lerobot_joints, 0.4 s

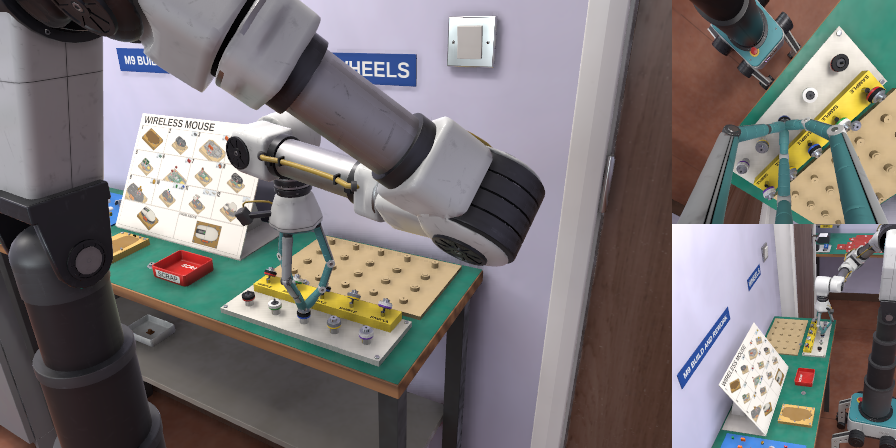R joints 38 42 -82 132 44 -95 71, 334 -93 51, 0 0 -100, 97 25 0, 0, tips 0 -4 199, 7 4 199, -6 3 200. Torso joints 487. Camera -268 -622 545, 73 55 -40, 58 -81 -5
{"j1.pos": 38.4, "j2.pos": 42.2, "j3.pos": -81.6, "j4.pos": 132.3, "j5.pos": 43.5, "j6.pos": -94.5, "j7.pos": 70.6, "grip.pos": 0, "thumb_x.pos": 0.0, "thumb_y.pos": -3.8, "thumb_z.pos": 199.1, "index_x.pos": 6.5, "index_y.pos": 3.9, "index_z.pos": 199.0, "middle_x.pos": -5.7, "middle_y.pos": 3.5, "middle_z.pos": 199.8, "t1.pos": 487.4}

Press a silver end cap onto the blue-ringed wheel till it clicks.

{"j1.pos": 38.1, "j2.pos": 42.0, "j3.pos": -81.9, "j4.pos": 131.6, "j5.pos": 43.0, "j6.pos": -94.0, "j7.pos": 70.4, "grip.pos": 23, "thumb_x.pos": 0.0, "thumb_y.pos": 25.2, "thumb_z.pos": 184.1, "index_x.pos": -30.5, "index_y.pos": -17.1, "index_z.pos": 177.0, "middle_x.pos": 31.3, "middle_y.pos": -18.5, "middle_z.pos": 176.8, "t1.pos": 487.4}
